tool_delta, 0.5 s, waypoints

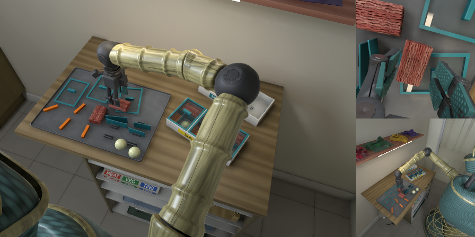R -205 879 728, 0 100 0, 35 0 94, 58. Base. Camera 954, 4 82 58, 100 -5 0

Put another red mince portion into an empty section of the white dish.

R496493543500500500497 B500500500
